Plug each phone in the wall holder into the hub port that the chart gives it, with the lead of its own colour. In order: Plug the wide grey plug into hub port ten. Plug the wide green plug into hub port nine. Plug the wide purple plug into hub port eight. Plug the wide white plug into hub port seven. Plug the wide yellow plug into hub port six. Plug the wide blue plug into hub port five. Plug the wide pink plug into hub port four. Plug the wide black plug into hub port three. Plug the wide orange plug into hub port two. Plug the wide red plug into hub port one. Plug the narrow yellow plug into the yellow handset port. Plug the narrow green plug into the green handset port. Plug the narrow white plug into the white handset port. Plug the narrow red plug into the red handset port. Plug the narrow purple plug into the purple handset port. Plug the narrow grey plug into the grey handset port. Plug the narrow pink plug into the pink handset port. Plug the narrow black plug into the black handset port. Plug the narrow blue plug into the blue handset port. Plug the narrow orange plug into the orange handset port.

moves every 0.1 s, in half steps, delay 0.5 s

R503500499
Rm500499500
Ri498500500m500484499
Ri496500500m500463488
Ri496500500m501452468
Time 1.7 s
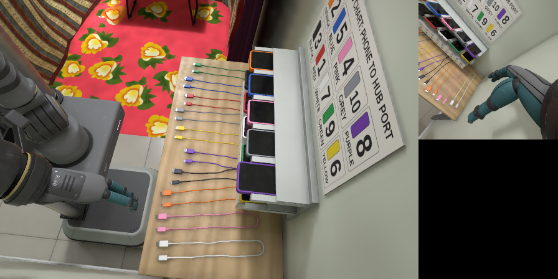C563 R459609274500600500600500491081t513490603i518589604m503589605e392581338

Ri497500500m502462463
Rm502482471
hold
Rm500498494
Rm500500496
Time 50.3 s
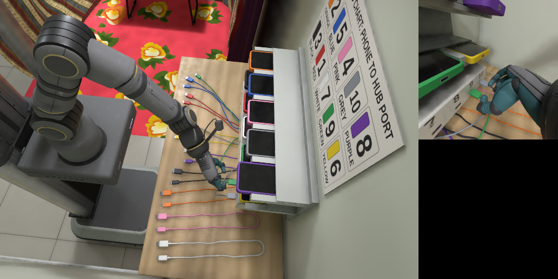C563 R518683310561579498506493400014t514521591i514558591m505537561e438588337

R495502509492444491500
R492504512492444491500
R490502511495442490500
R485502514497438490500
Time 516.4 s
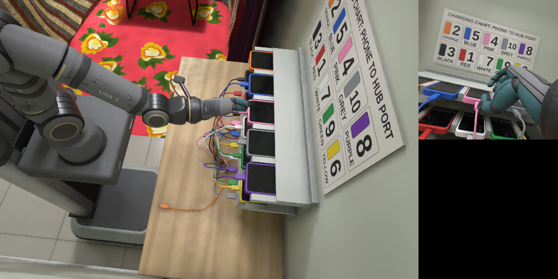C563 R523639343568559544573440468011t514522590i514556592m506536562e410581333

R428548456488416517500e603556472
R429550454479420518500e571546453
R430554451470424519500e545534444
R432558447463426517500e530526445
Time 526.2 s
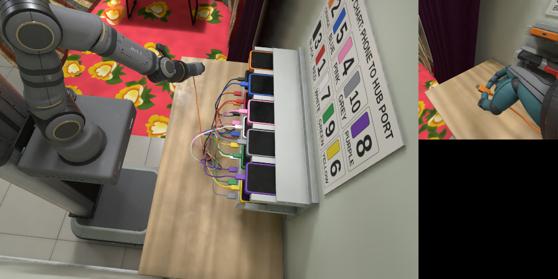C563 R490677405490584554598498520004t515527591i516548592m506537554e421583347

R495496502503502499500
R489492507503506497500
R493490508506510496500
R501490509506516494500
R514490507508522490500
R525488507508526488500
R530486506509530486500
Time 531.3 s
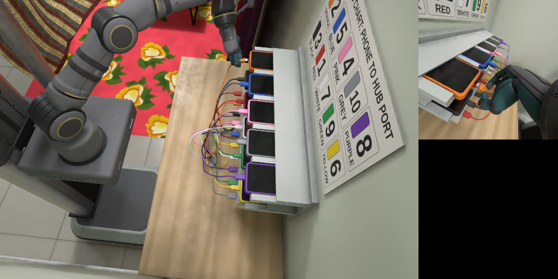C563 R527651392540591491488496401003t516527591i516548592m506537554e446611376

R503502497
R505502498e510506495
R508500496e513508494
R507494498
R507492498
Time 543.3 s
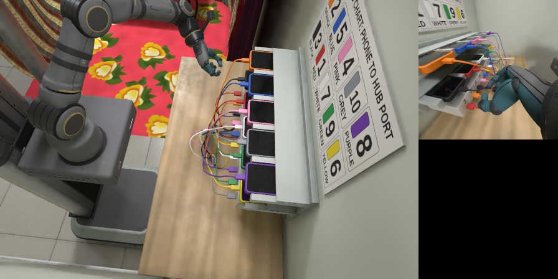C563 R514666397578562487482502402008t514525591i515554591m505536562e432603379

R525500489
R539502486500500494500
R546502484500500494500
R548504485500498494500
R545508486499498496500
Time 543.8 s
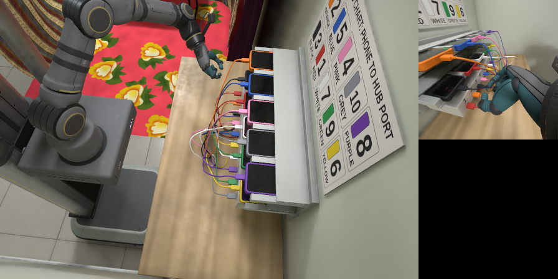C563 R515667396578562487482502402008t514525591i515554591m505536562e432604380

R537510490
R530514493501500498500
R521512495
R514512496
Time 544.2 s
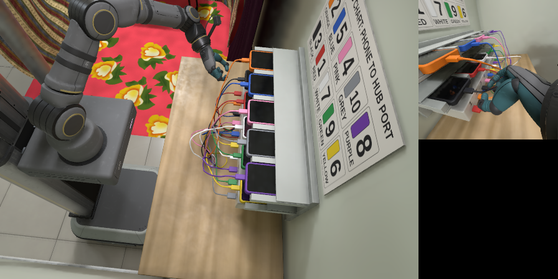C563 R521667394579559486482502402008t514525591i515554591m505536562e434606380

R510508497
hold
hold
hold
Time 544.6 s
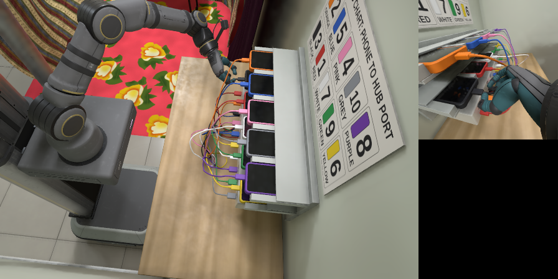C563 R527669393580558487482502402008t514525591i515554591m505536562e438609381

R501500498
hold
hold
R499502497t500505500i500495500
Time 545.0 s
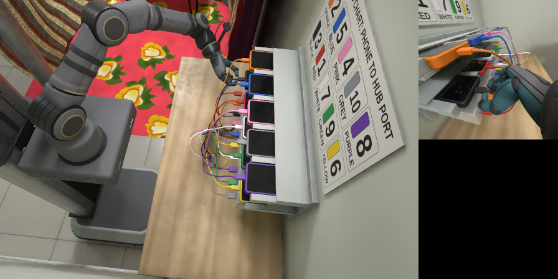C563 R529671392581558487482502402008t514525591i515554591m505536562e439610381

R499504497
Rt500504500i501495500
Ri501495500
Rt500502500i500499500
Rt501504497i501494497m500500499
Rt502512493i503487492m500500498
Rt503518488i504481487m500500497
hold
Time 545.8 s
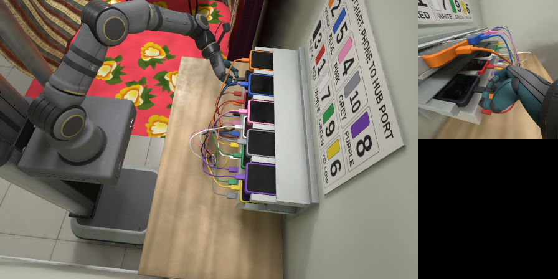C563 R528671392581558487482502402001t515529591i515550592m505536562e439611381

Rt503519488m500500497
Rt503520487i505481486
R505500498m500500497
R507500498
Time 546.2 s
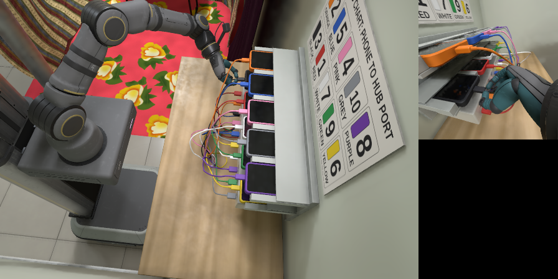C563 R528671392581558487482502402001t515529591i515549592m505536561e439611381

Ri505480485m500500497
R510500497
Rm500500498
R512500496m500501498
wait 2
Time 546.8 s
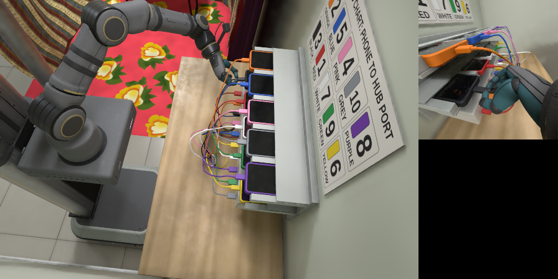C563 R528671392581558487482502402001t514529591i515549592m505536556e439611381

hold
R513500498
hold
hold
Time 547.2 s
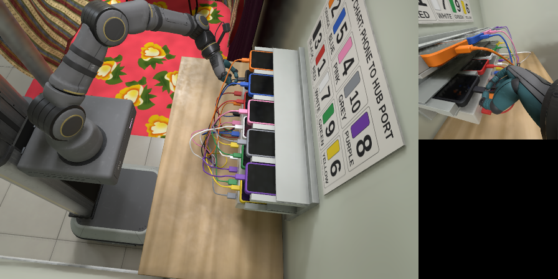C563 R528671392581558487482502402001t514529591i515549592m505537553e440611381

hold
R515500494
hold
R517500493
hold
R519500494
R518500496
R520500496
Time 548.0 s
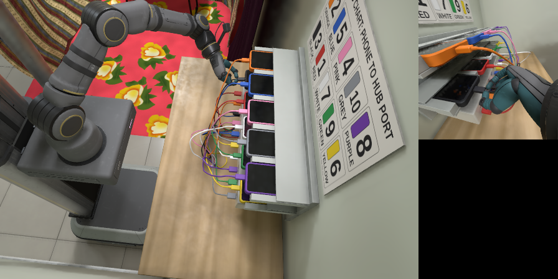C563 R528671392581558486482502402002t514529591i515549592m505537553e440611381

hold
hold
R519500494
hold
hold
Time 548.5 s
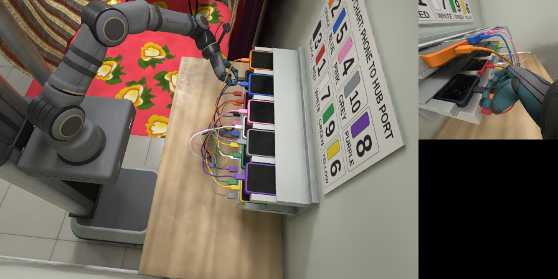C563 R529671392581558487482502402002t514529591i515549592m505537553e440611381

hold
R515500494
R510500495
R505500498
R501500498
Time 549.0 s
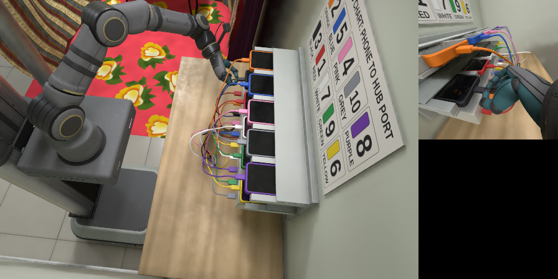C563 R529671392581558487482502402002t514529591i515549592m505537553e440611381

hold
hold
R501500496
hold
hold
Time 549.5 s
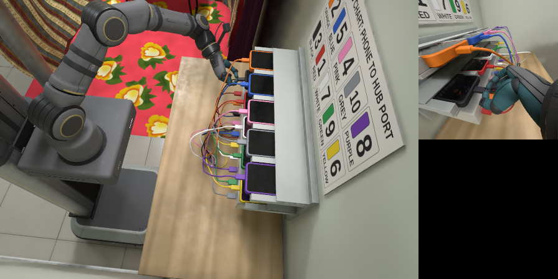C563 R528671392581558487482502402002t514529591i515549592m505537553e440611381

hold
Rt501511494i502489494
Rt500500499i500499500
Rt500499500i500501500
Rt500498500i500502500
Rt500497500i500503500
Rt500496500i499504500
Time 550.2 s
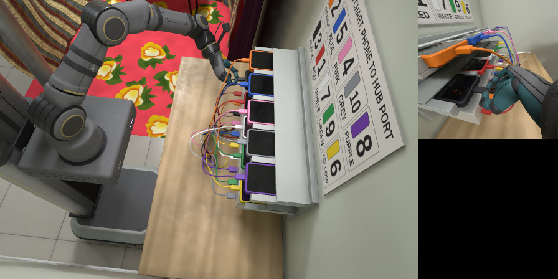C563 R528671392581558487482502402002t514529591i515548592m505537553e439610381

Rt500492501i499509500m500499503
Rt500494500i499507499m500500505
Rt500497499m500500506
Rm500500505
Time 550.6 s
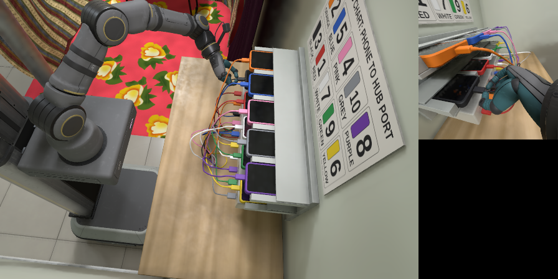C563 R528671392581558487482502402003t514528591i515549592m505537553e439610381

Rm500500505
hold
R498494499m500500503
R496490499m500500502
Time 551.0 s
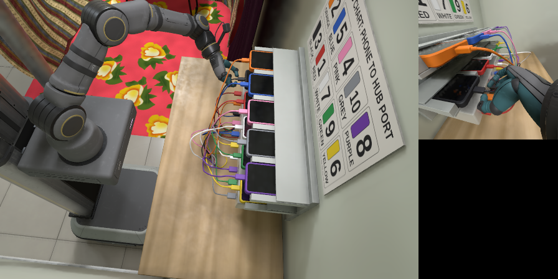C563 R528671392581558487482502402013t514521591i514556592m505537555e439610381

R490484499m500500502
R485482499m500500501e485488501
R478482503m500500499
R471484505m500500499
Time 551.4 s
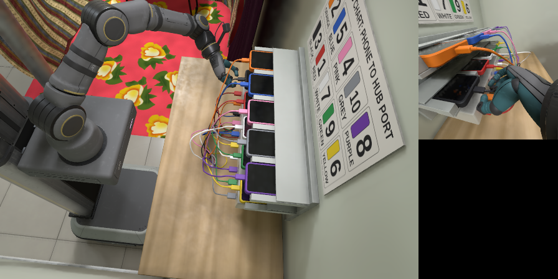C563 R528671392581558487482502402014t514521590i514558591m505537561e439610381

R457488508499500504500
R445488513500500506500
R431488516499504508500
R418484516502510507500
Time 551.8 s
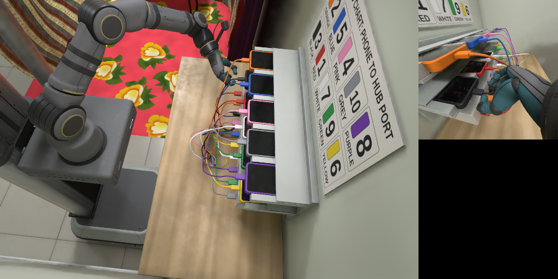C563 R527669392581558487482502402014t514521590i514558591m505536563e438609381

R407478517502514507500
R398472514501518509500
R399468510501518511500
R403468505501520511500
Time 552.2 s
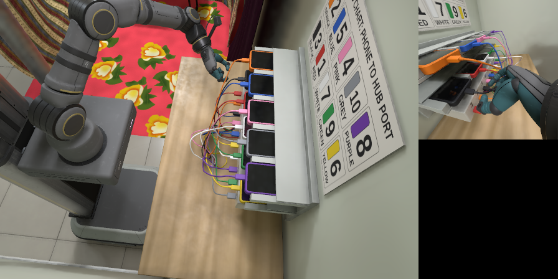C563 R519667395579559487483501402014t514521590i514558591m505536562e434606380

R421474502501518509500
R441480501502514507500e478490497
R464488500e485494499
hold
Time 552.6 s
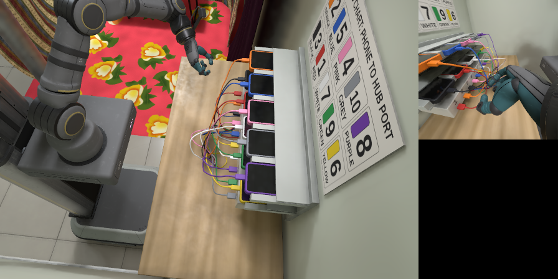C563 R504663398576563482475502403014t514521590i514558591m505536562e429601379

R494496498499502502500
hold
hold
hold
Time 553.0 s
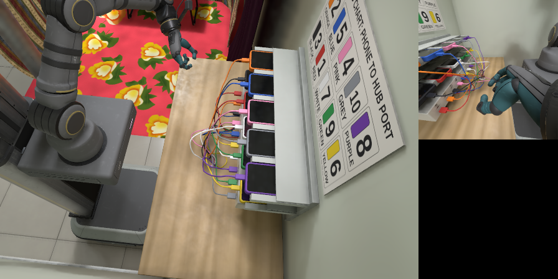C563 R491659398571566476467501406014t514521590i514558591m505536562e425598377

Rt500497500i500503500
Rt499491501i499508500
Rt499487502i499514502
R501500498t499484508i499517509
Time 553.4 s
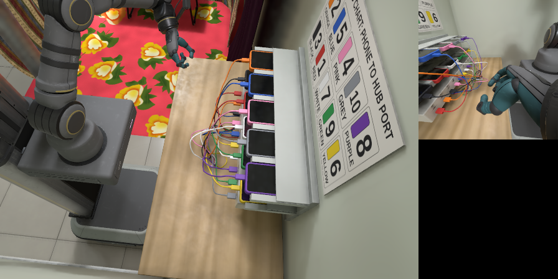C563 R489659399570567475466500406014t514521590i514558591m505536562e424597377

Rt499485512i499518513
Rt500482511i500516510
Rt501485506i500510504
Rt500491501i500505500
Ri500502499
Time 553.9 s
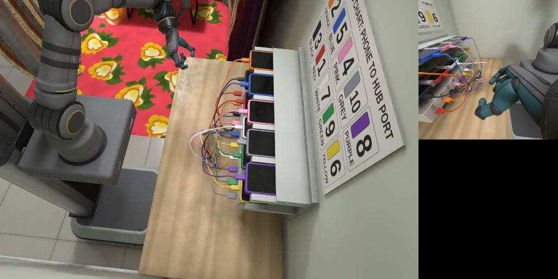C563 R489659399570567475466500406028t513512592i513568593m505536562e424597377

Rt499499500
hold
Rt500499500
hold
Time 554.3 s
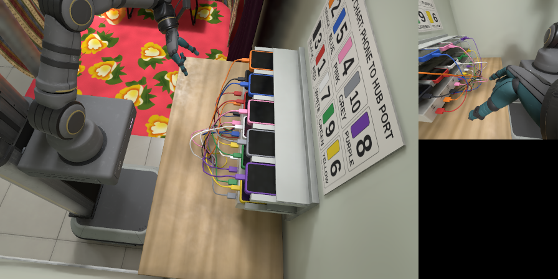C563 R489659399570567475466500406058t513492604i513587604m505536562e424597377

hold
hold
hold
hold
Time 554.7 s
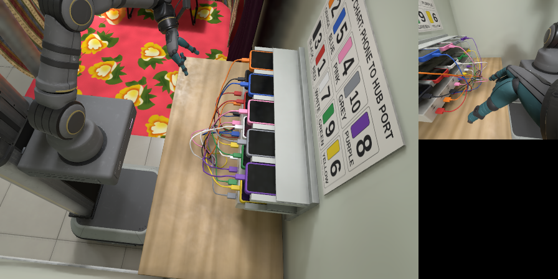C563 R489659399570567475466500406059t513490603i513586605m505536562e424597377

hold
hold
hold
hold
